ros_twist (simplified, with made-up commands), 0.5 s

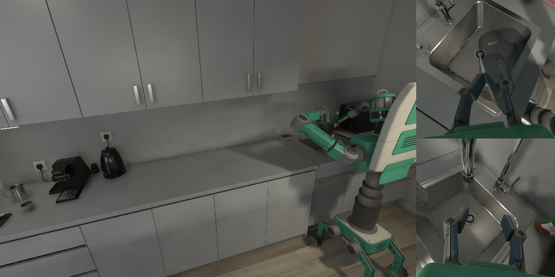R 584 -265 224, 59 44 -67, 60 -80 0, 62. L 494 18 205, 25 -56 -79, -74 -63 21, 4. Base. Camera -873 1449 876, 90 -23 -37, -28 -96 -7

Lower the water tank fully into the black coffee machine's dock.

right_twist: {linear: {x: -0.206, y: -0.012, z: 0.051}, angular: {x: -0.04, y: 0.04, z: 0.22}}
right_gripper: {position: 0.069}
left_twist: {linear: {x: -0.116, y: 0.137, z: 0.016}, angular: {x: 0.00, y: -0.01, z: -0.34}}
left_gripper: {position: 0.000}
cmd_vel: {linear: {x: 0.000, y: 0.000}, angular: {z: 0.000}}
